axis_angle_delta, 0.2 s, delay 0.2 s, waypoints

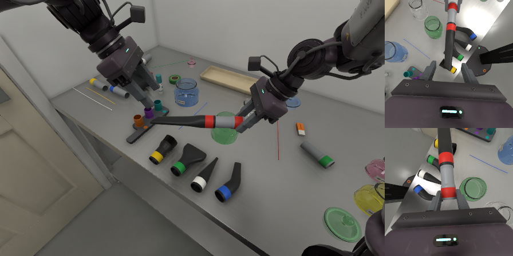R 432 -233 1018, 15 48 -87, 96 -30 0, 34. L 501 -12 1106, -15 -47 -87, -96 29 0, 62. Base. Camera 128 -26 1365, 66 -16 -73, -24 -97 -1

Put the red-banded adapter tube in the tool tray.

right position: 0.4 0.7 0.0; rotation: -0.81 0.53 0.24 0.4; gripper: 0.0
left position: 0.4 0.7 -0.1; rotation: -0.67 0.14 -0.73 0.7
base: 3.4 3.2 9.7
